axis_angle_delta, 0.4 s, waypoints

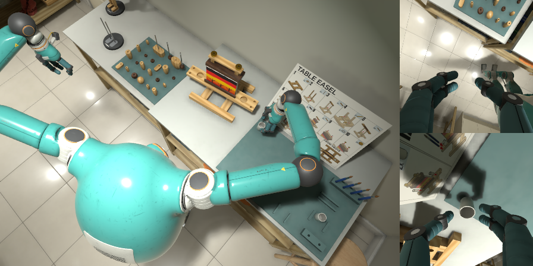R 483 -399 67, -7 20 -98, -96 -28 1, 46, tips 0 -32 145, 12 31 147, -12 31 147. L 341 441 302, 0 0 -100, 0 -100 0, 30, tips 0 25 146, 12 -23 147, -12 -23 147. Base. Camera -25 -278 1102, 33 13 -93, 32 -95 -2

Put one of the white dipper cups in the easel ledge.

right position: -0.1 0.5 -1.9; rotation: 0.69 -0.69 0.24 0.1; gripper: 4.6; thumb: 0.0 0.0 0.0; index: 0.0 0.0 0.0; middle: 0.0 0.0 0.0
left position: 0.0 0.0 0.0; gripper: 3.0; thumb: 0.0 0.1 0.0; index: 0.0 0.0 0.0; middle: 0.0 0.0 0.0
